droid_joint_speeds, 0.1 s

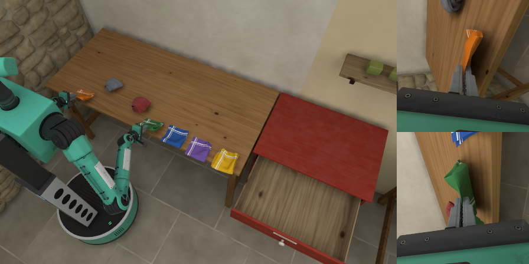R joints -24 38 -17 123 -18 -39 143, 454 -301 872, 86 2 -52, -52 -2 -86, 3. L joints 21 58 -78 123 -32 -67 11, 457 269 871, 86 5 -50, -50 -5 -86, 4. Torso joints 765. Base. Camera -219 -1088 2385, 45 27 -85, 47 -88 -4

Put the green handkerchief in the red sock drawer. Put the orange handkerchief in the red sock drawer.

[0.20, 0.18, -0.06, 0.18, 0.42, -0.42, -0.13, 1.00, 0.21, 0.09, 0.05, 0.21, 0.54, -0.01, -0.32, 0.95, 0.000, 0.000, 0.000, 0.00]
